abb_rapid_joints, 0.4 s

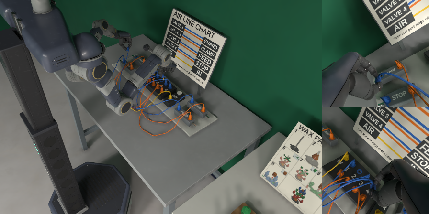R joints -14 28 5 85 12 -81 -5, 542 -53 1016, -13 17 -98, 94 33 -7, 1, tips 15 36 123, 16 60 125, 6 45 62, -10 43 56, -22 42 51. L joints -32 20 59 100 4 -70 -26, 531 279 1015, 16 -4 -99, -98 -8 -16, 2, tips 16 -35 123, 17 -60 124, 7 -45 62, -10 -43 55, -22 -42 50. Torso joints 746. Base. Camera -237 -1024 1980, 45 56 -70, 79 -61 1
T_ROB_R: MoveAbsJ [-14.5,27.7,5.5,84.9,12.4,-81.1,-4.5], vmax, fine, tool0;
T_ROB_R: g_MoveTo 0.8;
T_ROB_R: Set_thumb [15.2,36.5,123.1];
T_ROB_R: Set_index [15.7,59.5,124.8];
T_ROB_R: Set_middle [6.4,45.0,62.4];
T_ROB_R: Set_ring [-10.0,43.3,55.8];
T_ROB_R: Set_little [-22.0,41.8,50.6];
T_ROB_L: MoveAbsJ [-32.5,20.4,59.0,100.2,4.4,-69.7,-26.3], vmax, fine, tool0;
T_ROB_L: g_MoveTo 2.0;
T_ROB_L: Set_thumb [16.4,-35.5,123.1];
T_ROB_L: Set_index [16.8,-59.5,124.4];
T_ROB_L: Set_middle [6.5,-45.4,62.3];
T_ROB_L: Set_ring [-10.4,-43.3,55.2];
T_ROB_L: Set_little [-22.1,-42.0,50.1];
Set_torso [745.8];
Set_base [0.0,0.0,0.0];

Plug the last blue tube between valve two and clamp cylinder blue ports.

T_ROB_R: MoveAbsJ [-15.2,36.0,8.3,67.1,24.1,-73.0,-7.7], vmax, fine, tool0;
T_ROB_R: g_MoveTo 0.0;
T_ROB_R: Set_thumb [18.2,61.4,112.2];
T_ROB_R: Set_index [20.7,33.5,112.7];
T_ROB_R: Set_middle [6.3,44.3,63.1];
T_ROB_R: Set_ring [-10.1,43.5,55.7];
T_ROB_R: Set_little [-21.5,41.4,50.8];
T_ROB_L: MoveAbsJ [-10.7,36.8,57.1,83.0,9.3,-86.1,-40.4], vmax, fine, tool0;
T_ROB_L: g_MoveTo 0.0;
T_ROB_L: Set_thumb [20.6,-66.6,106.5];
T_ROB_L: Set_index [22.3,-27.6,106.7];
T_ROB_L: Set_middle [6.5,-45.4,62.4];
T_ROB_L: Set_ring [-10.5,-43.3,55.1];
T_ROB_L: Set_little [-21.6,-41.9,50.3];
